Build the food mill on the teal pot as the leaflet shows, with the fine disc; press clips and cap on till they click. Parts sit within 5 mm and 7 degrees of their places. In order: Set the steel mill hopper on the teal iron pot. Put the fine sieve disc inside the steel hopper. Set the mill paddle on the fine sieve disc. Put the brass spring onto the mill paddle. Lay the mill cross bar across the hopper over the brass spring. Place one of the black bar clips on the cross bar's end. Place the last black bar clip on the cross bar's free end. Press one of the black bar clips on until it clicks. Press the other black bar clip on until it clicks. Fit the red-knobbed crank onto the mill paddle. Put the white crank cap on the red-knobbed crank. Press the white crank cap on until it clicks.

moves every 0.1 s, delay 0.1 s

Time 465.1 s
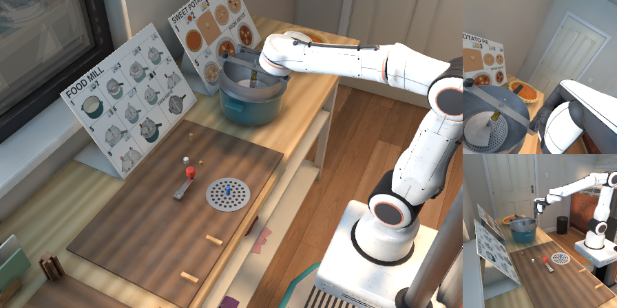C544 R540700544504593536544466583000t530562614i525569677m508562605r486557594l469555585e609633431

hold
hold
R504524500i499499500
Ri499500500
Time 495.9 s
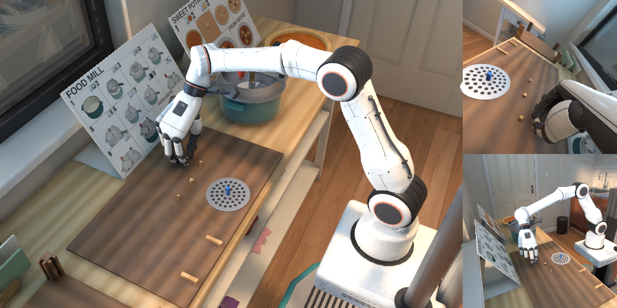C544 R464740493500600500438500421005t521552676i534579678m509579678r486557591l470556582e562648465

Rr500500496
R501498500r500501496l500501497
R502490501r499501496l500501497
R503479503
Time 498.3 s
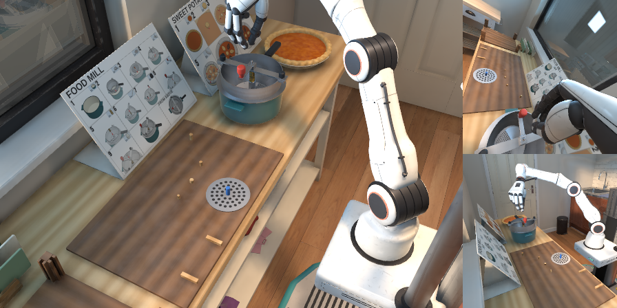C544 R511679555499600500408499461005t521553677i534579678m509579678r486560580l469559573e580650484

R506530507501501499500
R502521502
R501510498
R501502498
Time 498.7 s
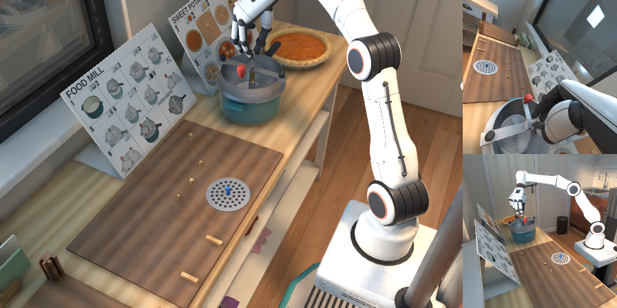C544 R514691559500600499407500463005t521553677i534579678m509579678r486560580l469559573e582649484

hold
hold
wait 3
R500499498
hold
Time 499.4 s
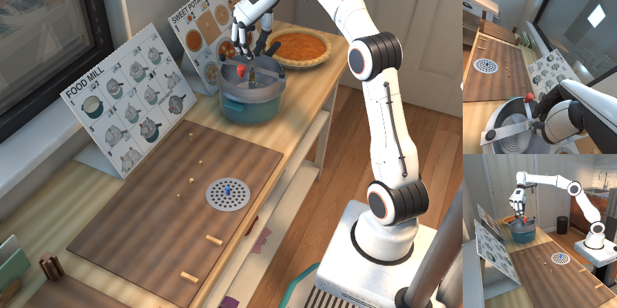C544 R514692559500600500407500463005t521553677i534579678m509579678r486560580l469559573e582648483

hold
hold
R501500499499500501500
R501502498498500501500
R501504499498500500500
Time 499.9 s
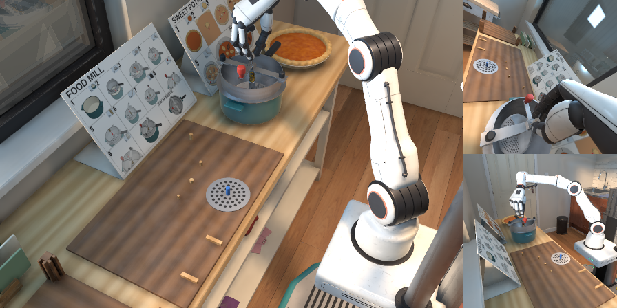C544 R514692559499600499407499463005t521553677i534579678m509579678r486560580l469559573e582648483

R500503499
R501503499
R501502498
R501502499
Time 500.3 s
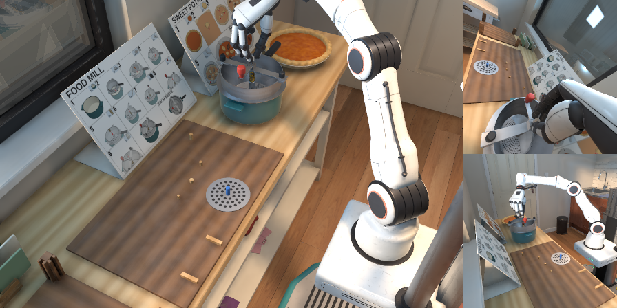C544 R514694559499600497407499463005t521553677i534579678m509579678r486560580l469559573e582649484

R500502499
R501503499
R501503499
R501503499
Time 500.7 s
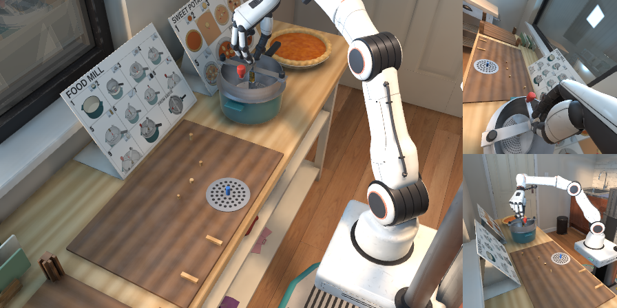C544 R514696559499600498407499463005t521553677i534579678m509579678r486560580l469559573e582649483

R501502499
R501501499
hold
hold
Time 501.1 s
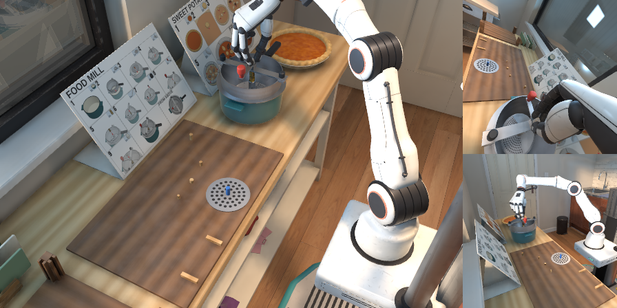C544 R514697559499600498407498463005t521553677i534579678m509579678r486560580l469559573e583648483

Rt501507498i499496498m499496498
Rt500502499i500499499m500498499
Rt500499500i500501500m500501500
Rt500499500i500501500
Rt500498500i500502500m500502500
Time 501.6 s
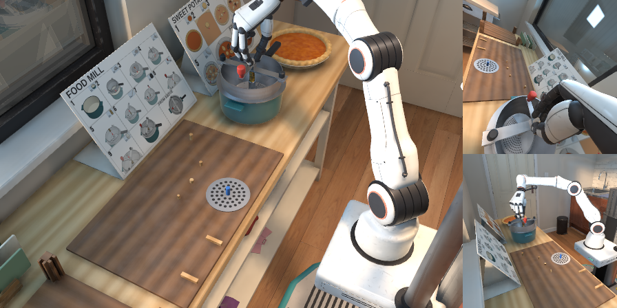C544 R514697559499600498407498463007t521552677i534580678m509580678r486560580l469559573e583648483

Rt500498500i500502500m500502500
Rt500498500i500502500m500502500
Rt501500500m500502500
R500498499t500499500i500503500m500503500r500500501l500500501
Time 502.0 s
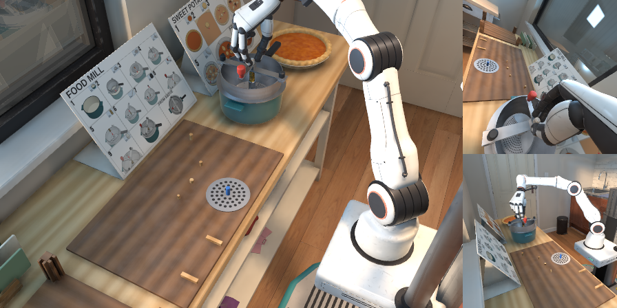C544 R514697559499600498407499463012t521549677i534582678m509582678r486560580l469559573e583648483

R500493499t500498500i500503500m500503500r500497504l500500504
R500488498r500497508l501497507
R500483499r500499506l501498504
R499481500501500500500r500500503l502497505
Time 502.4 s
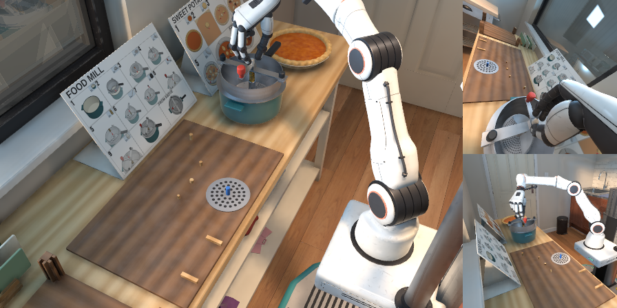C544 R514695559499600498407498463017t521548677i534585678m509586678r486558585l469558577e582649483

R499481500r500500503l501498504
R498484499501500500500
R499490500501500500500r500500503l500500503
Rr500500503
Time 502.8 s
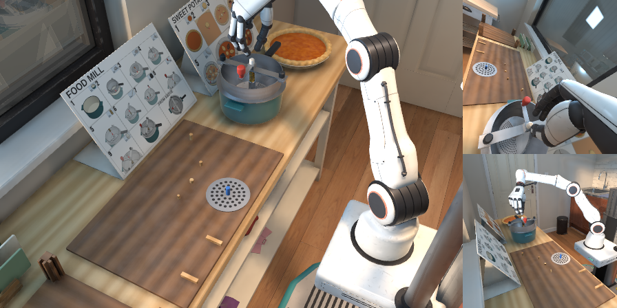C544 R513687559499600499407499463017t521547677i534585678m509586678r486557590l470555582e581650485

Rr500500503
Rr500500502
Ri500501500
Rt520508499i502519503m500508502r500499502
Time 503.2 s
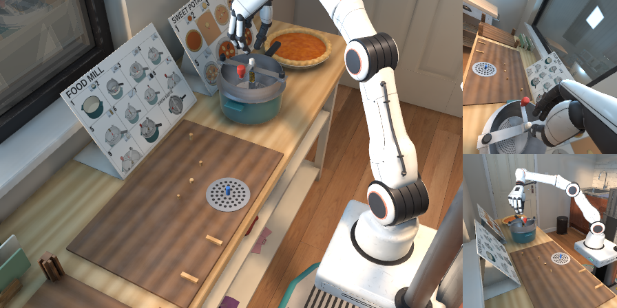C544 R513687559499600499407499463017t521547677i534585678m509586678r486557593l470555584e581650485

R501499498t554531487i504558498m501531507r500497521l500499506
Rt567555467i504587481m500588497r495533566l495511542
Rt546570447i501584465m498608474r489606567l482561562
Rt502571441i500556464m496588459r490646514l468606532
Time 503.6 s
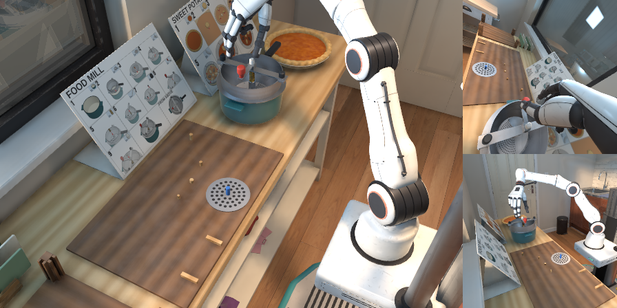C544 R513687559499600499407499463048t589589654i538663669m510653684r483571648l471560616e581650485

Rt486544462i500526477r495607475l479596495
Rt488516488i499505495m499509492r501531483l491548481
Rt498497504i495489512m499486512r501500500l499510493
Rt497479514i487446536m499435532r501469519l501492506
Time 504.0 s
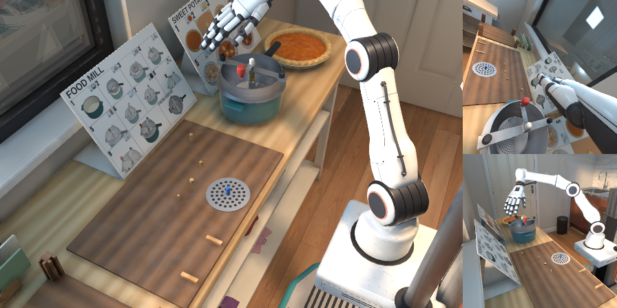C544 R513687559499600499407499463041t585644607i537700642m506714649r476696648l440665630e581650485

Rt483461518i487402538m500375506r505400514l509449519
Rt463447510i492397520m503374451r509369464l522402494
Rt444443492i501424499m503426428r508406428l524408450
Rt449443489i502464494m503479452r504468439l506449440
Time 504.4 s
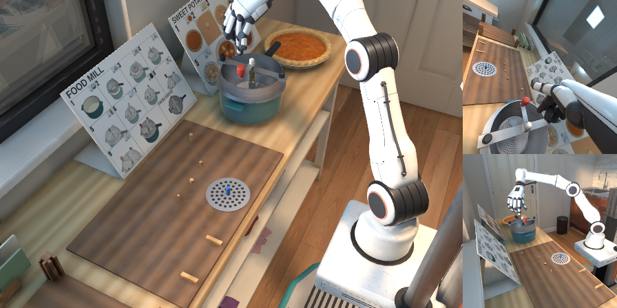C544 R513687559500600499407499463000t580621628i522592682m507570636r484568637l461581638e581650485

Rt453444486i500487497l507491464
Rt458446485i499493498m500499496r500500493l504501490
R501500499t458446485i499492498l502501497
R502502500497499504500t456444485i499493498
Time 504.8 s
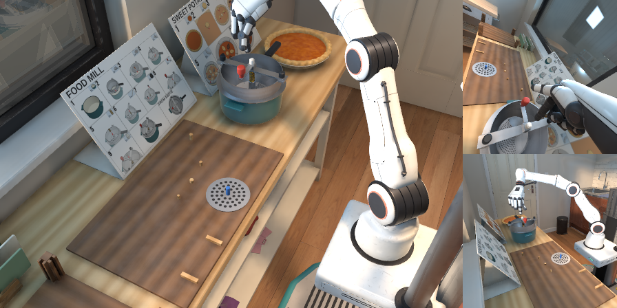C544 R513687559499600499407499463000t574621632i523579680m509562606r486557595l468555586e581650485

R503505501493499509500t480440478i498494498
R505509503490499512500t485459494i498497499
R504511502489499513500t490482499i497505502
R504512502489499512500t490483499i496509502
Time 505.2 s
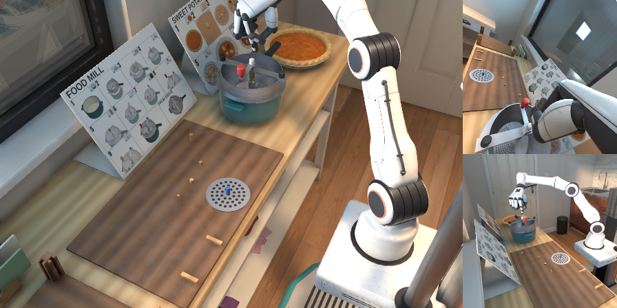C544 R514689559486598489409483463000t546582617i527555672m509562605r486557594l469555585e583651488

R504512501491499510500t491482501
R502513500495500506500t491482500i495513503
R501515499t491481502i493519506
R500515498t491481501i493519507
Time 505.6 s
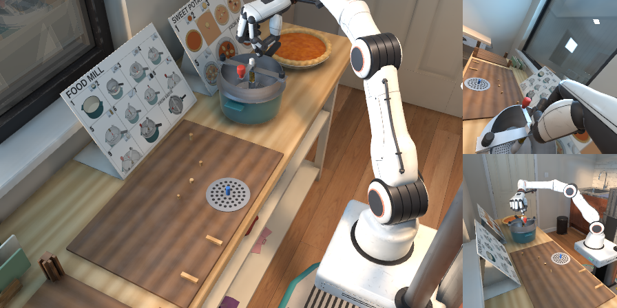C544 R514695560474594478412467465000t546582617i530543663m509562605r486557594l469555585e586654491

R501512498t491480503i491525510
R501506499t492480502i491524510
Rt494488502i493519506
Rt498494498i493517505
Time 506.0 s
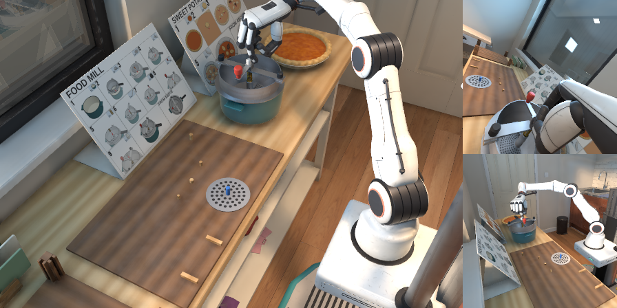C544 R515699560474594478412467465000t538564619i526560669m509562605r486557594l469555585e586653491

Rt497497497i493517506
Rt497499497i493516505
Rt497501498i494509504
Rt496502499i495507502
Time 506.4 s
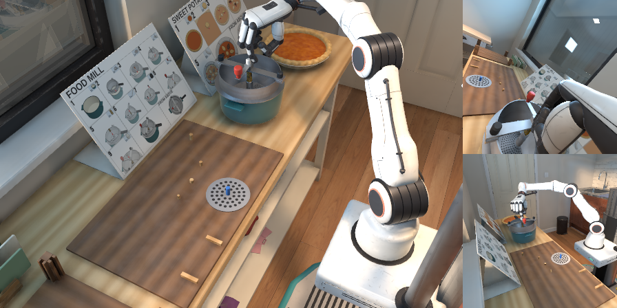C544 R515699560474594478412467465000t535560616i526564669m509562605r486557594l469555585e586653491

Rt497502499i495503502
Rt498501499i496502501
hold
R498498497i496499499
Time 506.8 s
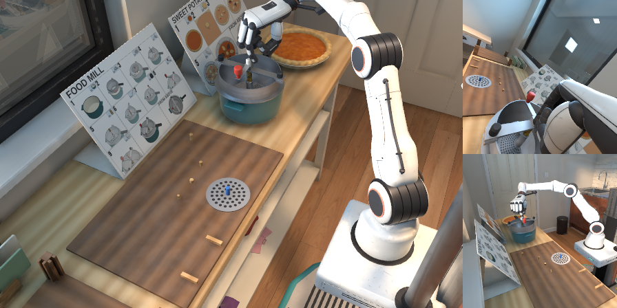C544 R515699560474594478412467465000t531562615i526561668m509562605r486557594l469555585e586653491

R498492498i497497499
R498485498t499501499i498496498
R500481498i496499500
R501480498i494508503
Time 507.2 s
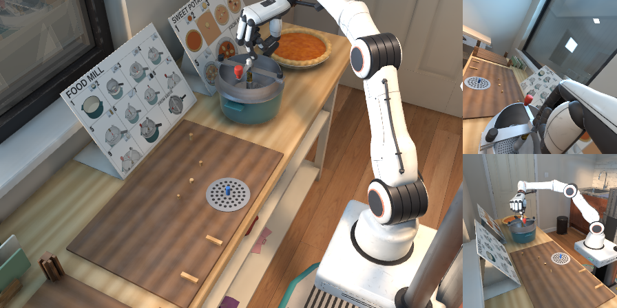C544 R514695560474594478412468465000t530562615i527559668m509562605r486557594l469555585e586653491

R501483499i494510504
R501488499i494508503
Ri495505501
hold
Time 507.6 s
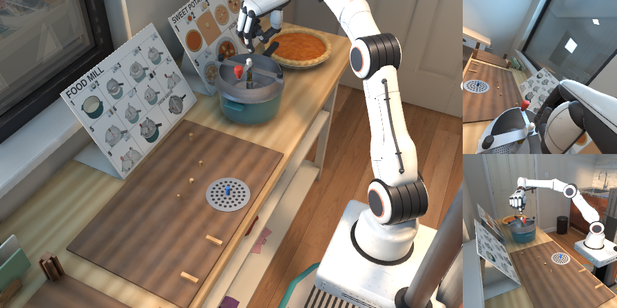C544 R514689560474594478412468465000t530563614i525570673m509562605r486557594l469555585e586654492

R500499499
hold
hold
R497502497503500497500
R494505496507500493500
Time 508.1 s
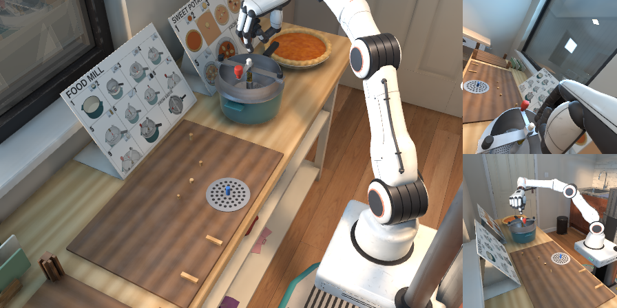C544 R514689560475594479412468465000t530563614i524572673m509562605r486557594l469555585e586654492

R493505496508500491500
R495504497507501492500
R498502498
R500500498502500499500
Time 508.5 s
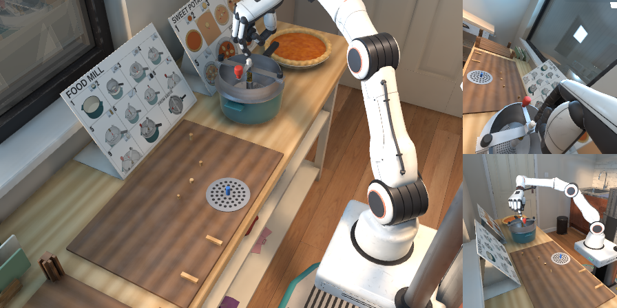C544 R512692559486598488409482463000t530563614i524572673m509562606r486557594l469555585e583652489

hold
hold
R502501499
R503503499
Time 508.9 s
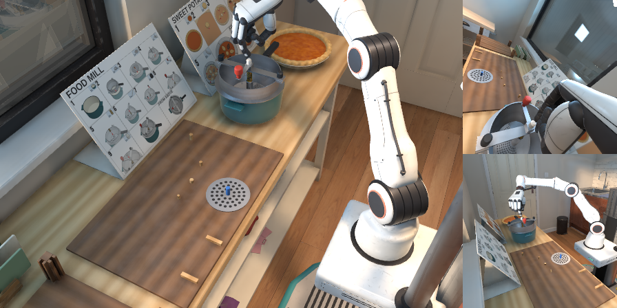C544 R512693559486598489409483462000t530563614i524572673m509562606r486557594l469555585e583651488

R503503499
R502503499
R501504499
R501505499
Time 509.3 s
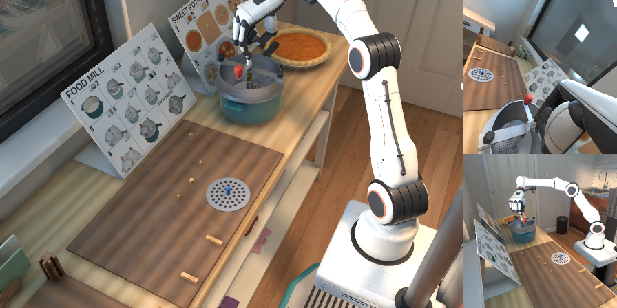C544 R512694559486598489409483462000t530563614i524572673m509562606r486557594l469555585e584651487

R501509499
R501513500i496500500
R501516500
R501519501i496499500
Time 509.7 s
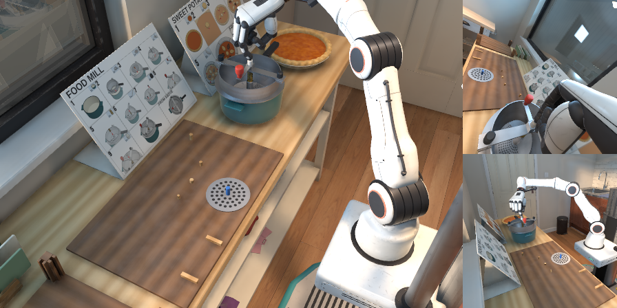C544 R512695559485598489409482462000t530563614i525569671m509562605r486557594l469555585e584650487

R501520501i497496499
Ri497493498
Ri498491497
Ri499491497
